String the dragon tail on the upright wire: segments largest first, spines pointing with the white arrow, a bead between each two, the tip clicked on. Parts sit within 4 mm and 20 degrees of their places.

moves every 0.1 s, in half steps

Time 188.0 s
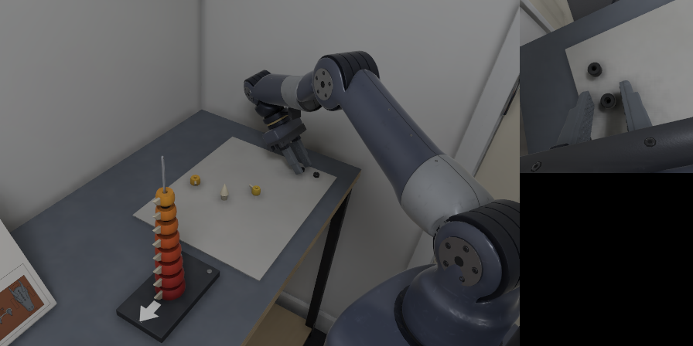C537 R545666475553575461440500420032e547582430

hold
R502500499500500500468
hold
hold
hold
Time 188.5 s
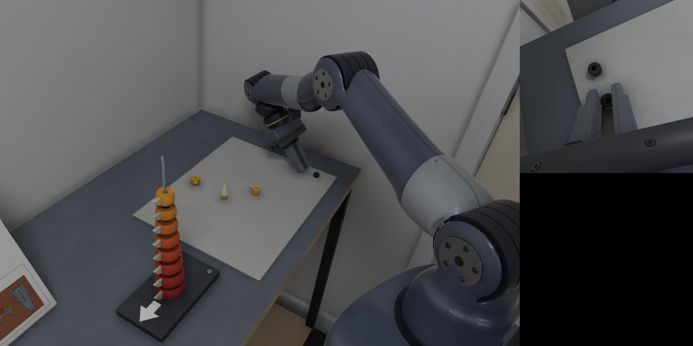C537 R545666475553575461440500420014e547582430

hold
hold
R502486499
R502468499
R498444494
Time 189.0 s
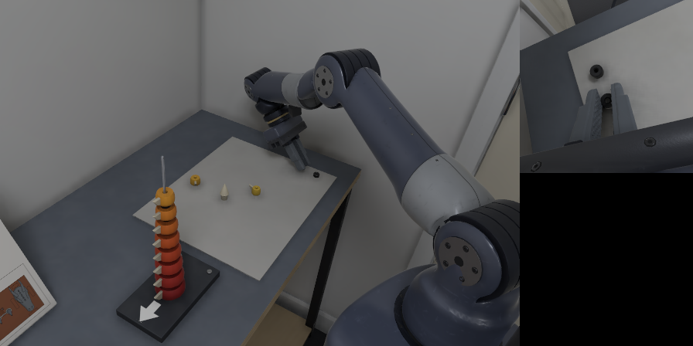C537 R545663475553576461441500420014e547580430

R494422487
R483414473502504503500
R469416455504512507500
R459422439508518509500
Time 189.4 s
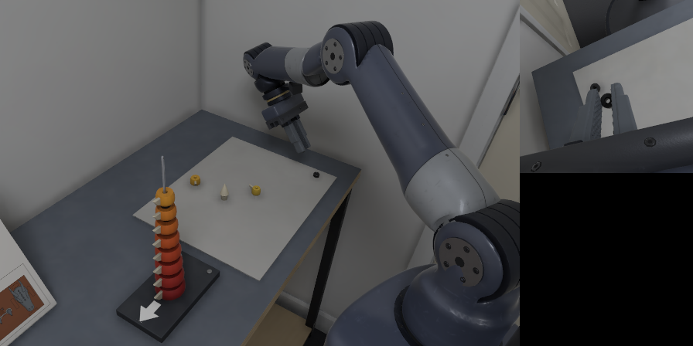C537 R542648471550577461439500421014e547565424

R453434430509524511500
R451442427509526511500
R448448422508526509500
R446450418508526509500
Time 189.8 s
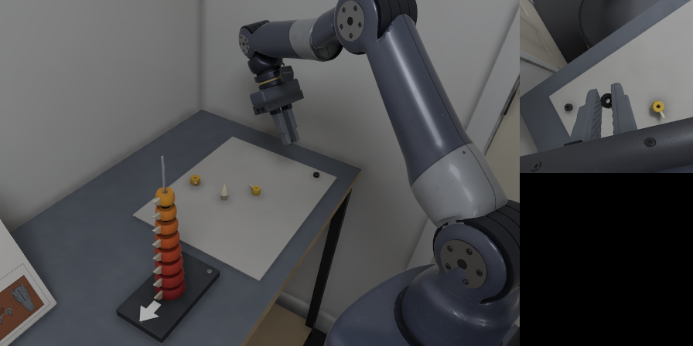C537 R530632454536584459424501435014e548547412

R445452421507526507500
R445452421506526506500
R445454421505526504500
R445452421502526503500
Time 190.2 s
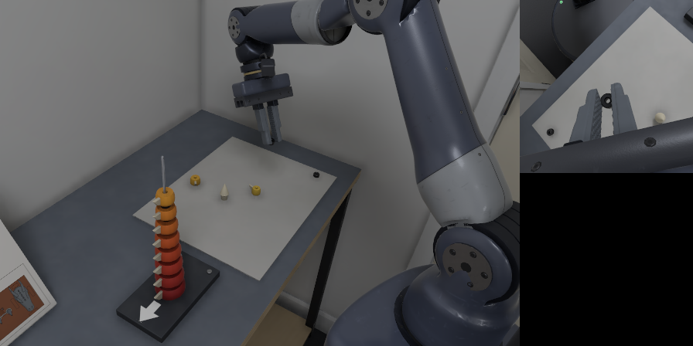C537 R519623439526587458414501448014e549536400

R444452419501526502500
R444452419497524499500
R444452422494524499500
R444452422492526498500
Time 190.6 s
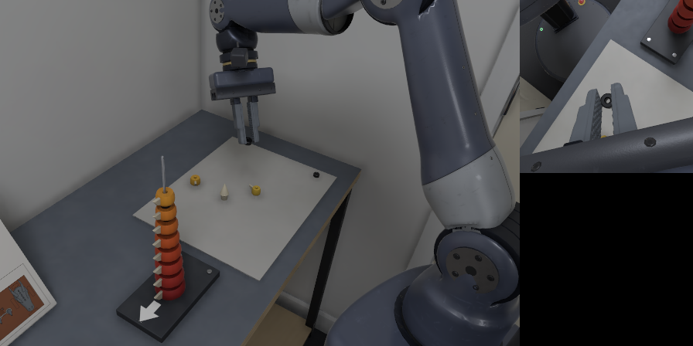C537 R504612420516587453405500468014e549530390

R445452421492526498500
R446452423490526499500
R445452424487526499500
R445452424485526498500
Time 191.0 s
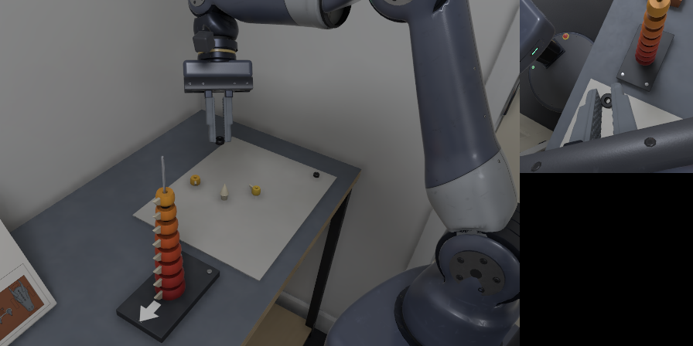C537 R491601403508583444401500487014e549526383

R445450424484524501500
R446450425485522502500
R451454429488516500500
R457462440493510500500
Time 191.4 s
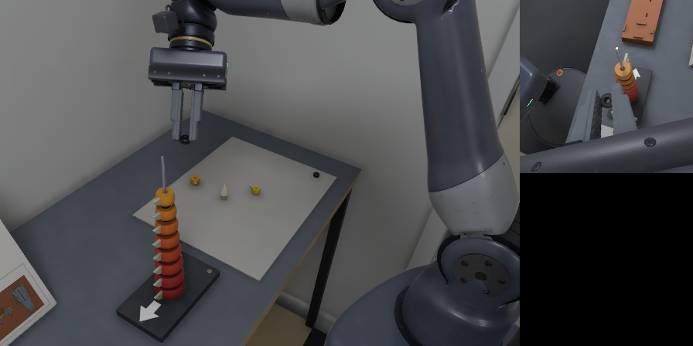C537 R479591386499577436400500503014e548525377

R469472455
R483482473498502501500
R495492489
hold
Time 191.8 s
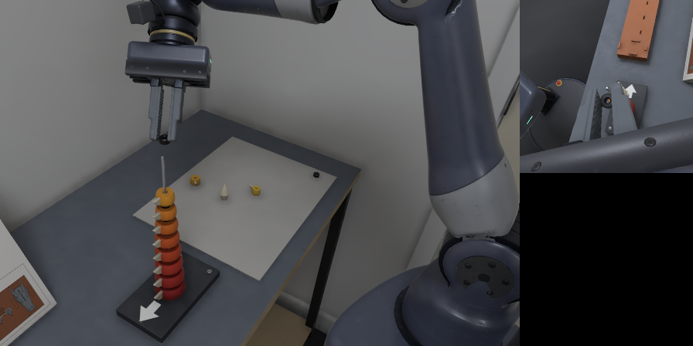C537 R474587380497576435400500505014e547525375

hold
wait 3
R504498502
hold
hold
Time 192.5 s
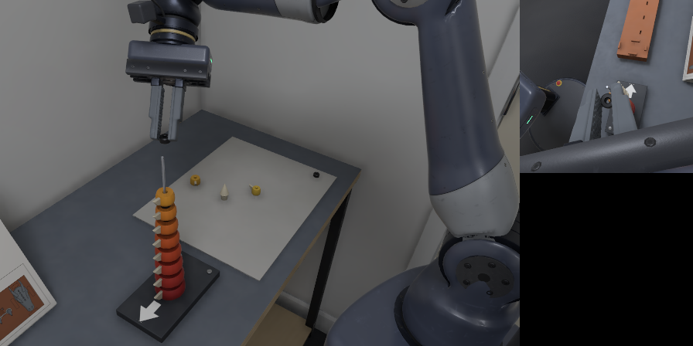C537 R474587380497576435400500505014e547525375

hold
R502500489
R502502480
R502504477
R503504482
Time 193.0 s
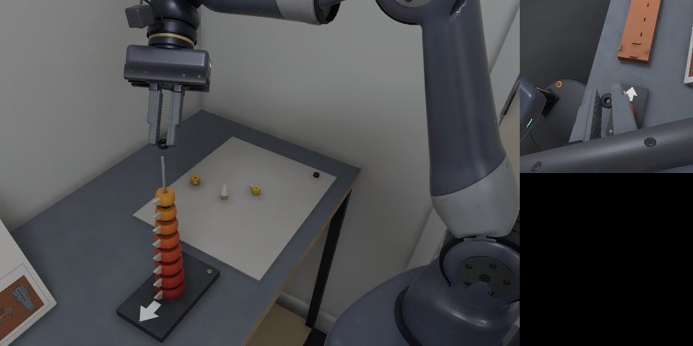C537 R474588377497576435400500505014e547524374

R501506487
R503506493
R503508498
R503510501
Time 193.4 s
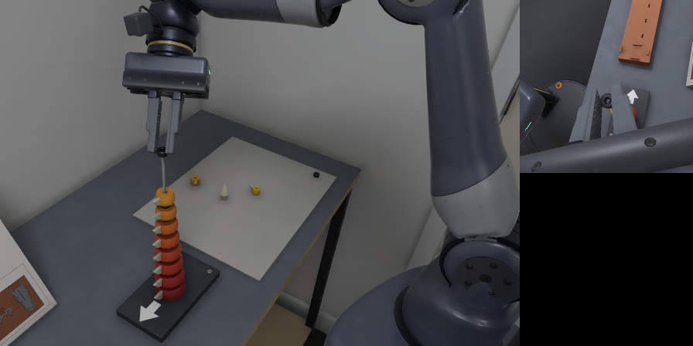C537 R474589375497576435400500505014e548524373

R503516501
R503524501
R503534501
R503544501
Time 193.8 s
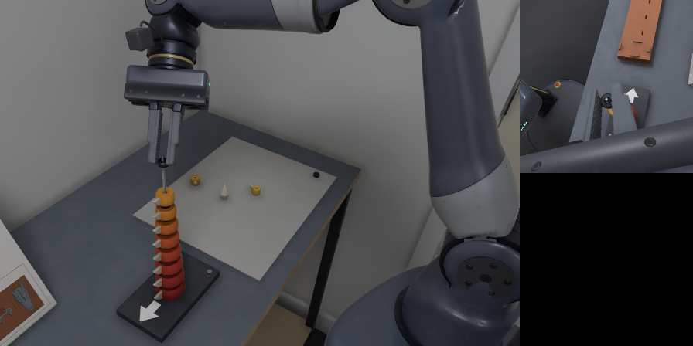C537 R474595375497576434400500505014e546524374

R503548501
R503544501
R503534501
R503522501
